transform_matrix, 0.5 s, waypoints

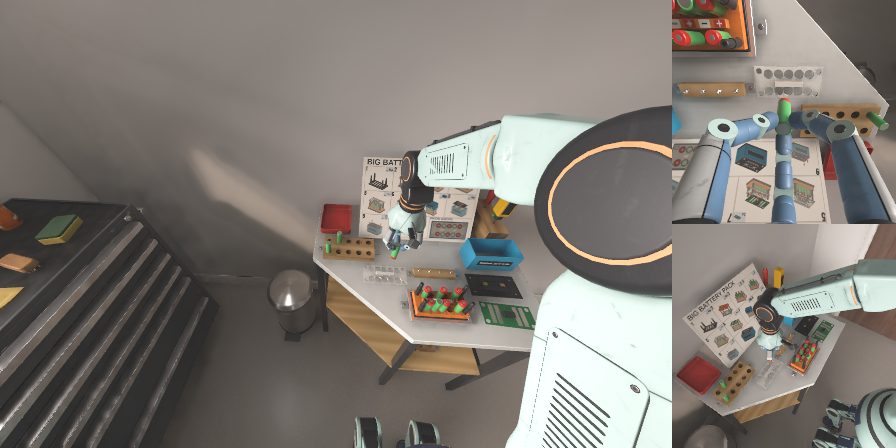R 471 66 173, 1 1 -100, 50 87 2, 13, tips 0 -15 146, 12 7 146, -13 7 146. Base. Camera 54 215 682, 69 5 -72, 7 -100 0
matrix: -0.866 0.499 0.012 0.471 0.500 0.866 0.010 0.066 -0.005 0.015 -1.000 0.173; gripper: 0.013; thumb: 0.000 -0.015 0.146; index: 0.012 0.007 0.146; middle: -0.013 0.007 0.146
base: 0.000 0.000 0.000

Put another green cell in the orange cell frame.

matrix: -0.866 0.499 0.004 0.369 0.499 0.866 0.005 -0.071 -0.001 0.007 -1.000 0.176; gripper: 0.001; thumb: 0.000 -0.008 0.143; index: 0.002 0.000 0.140; middle: -0.003 0.001 0.140
